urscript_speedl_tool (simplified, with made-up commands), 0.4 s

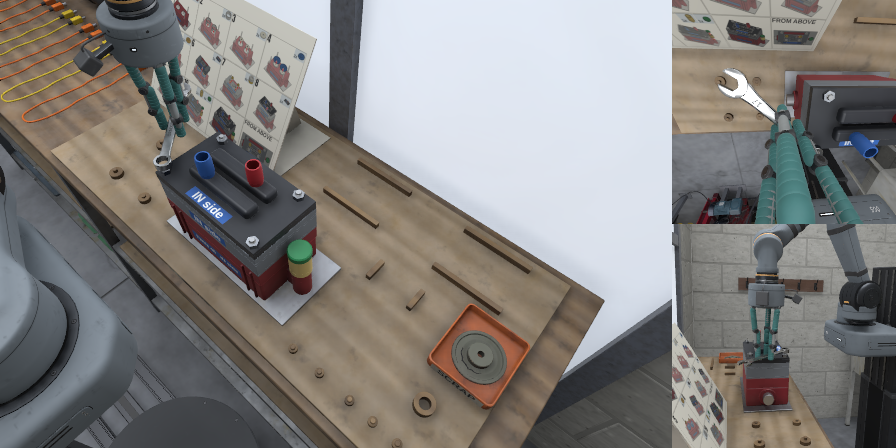R -263 509 581, 0 100 1, 100 0 3, 27. Base. Camera 1560, 2 81 59, 100 -2 0

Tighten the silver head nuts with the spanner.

speedl(in_tool([0.001, 0.114, -0.107, -0.01, 0.00, 0.52]), a=5)
rq_move(253)
set_base([0.000, 0.000, 0.000])
